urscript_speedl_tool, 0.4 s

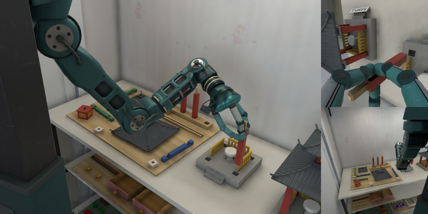R 253 530 769, 46 77 -44, -16 56 82, 9, tips 0 -6 153, 6 3 154, -23 13 151. Base. Camera 732, 1 50 87, 100 -2 0

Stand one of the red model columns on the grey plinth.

speedl(in_tool([0.024, 0.046, 0.067, 0.00, 0.02, 0.01]), a=5)
rq_move(237)
set_thumb([0.000, 0.000, 0.000])
set_index([0.000, 0.000, 0.000])
set_middle([0.000, 0.000, 0.000])
set_base([0.000, 0.000, 0.000])
